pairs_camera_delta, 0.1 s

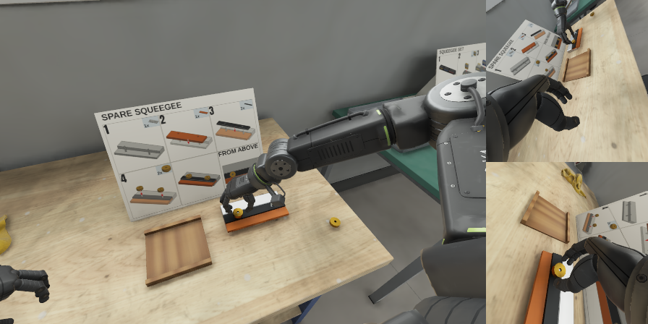R -11 125 587, 1 73 69, -100 -4 6, 35, tips 13 16 105, 20 62 106, 6 63 105, -8 34 53, -18 33 49. L -353 235 352, 0 73 68, -57 56 -60, 34, tips 12 -16 104, 20 -62 105, 5 -62 105, -8 -34 56, -18 -33 50. Base. Head -20 43. Camera 1423, 0 -73 -68

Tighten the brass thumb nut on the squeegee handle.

R: position x=+0 y=+5 z=+4 rotation rx=-0.5 ry=-21.9 rz=-19.8 grip=-1 thumb thumb_x=+0 thumb_y=+0 thumb_z=+0 index index_x=+0 index_y=+0 index_z=+0 middle middle_x=+0 middle_y=+0 middle_z=+0 ring ring_x=+0 ring_y=+0 ring_z=+2 little little_x=+0 little_y=+0 little_z=+1 | L: position x=+1 y=+0 z=+0 rotation rx=+0.0 ry=+0.0 rz=+0.0 grip=+1 thumb thumb_x=+0 thumb_y=+0 thumb_z=+0 index index_x=+0 index_y=+1 index_z=+0 middle middle_x=+0 middle_y=+0 middle_z=+0 ring ring_x=+0 ring_y=+0 ring_z=+0 little little_x=-1 little_y=+0 little_z=-1 | base forward=+0 left=+0 turn_left=+0.0
